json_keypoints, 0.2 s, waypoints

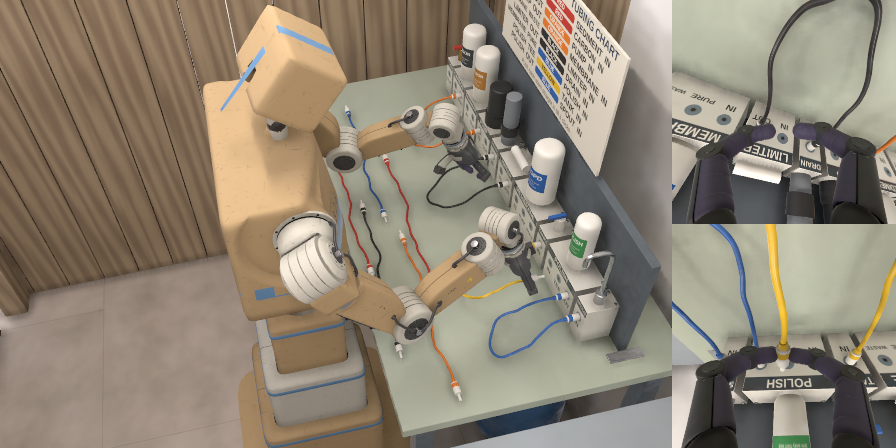R 518 -150 95, 40 0 -92, 8 100 3, 9, tips 0 -14 130, 0 12 130. L 510 199 102, 42 6 -91, -42 90 -14, 17, tips 0 17 130, 0 -16 130. Base. Camera -27 -1059 1428, 8 66 -74, 98 -20 -7
{"right": {"points": [470.2, -149.9, 204.4, 517.3, -164.9, 94.1, 519.5, -136.0, 95.0], "thumb": [0.0, -14.0, 130.2], "index": [0.0, 11.6, 130.3]}, "left": {"points": [459.8, 191.9, 211.1, 502.2, 215.4, 99.7, 517.7, 182.1, 104.8], "thumb": [0.0, 17.3, 129.9], "index": [0.0, -16.4, 130.5]}, "base": [0.0, 0.0, 0.000]}

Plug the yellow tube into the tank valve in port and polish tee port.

{"right": {"points": [491.8, -147.1, 192.3, 535.8, -157.4, 80.7, 536.5, -137.4, 80.9], "thumb": [0.0, -6.0, 125.2], "index": [0.0, 0.6, 124.3]}, "left": {"points": [460.3, 192.0, 210.8, 502.6, 215.6, 99.5, 518.2, 182.2, 104.6], "thumb": [0.0, 17.5, 129.9], "index": [0.0, -16.7, 130.6]}, "base": [-0.2, 0.0, 0.000]}
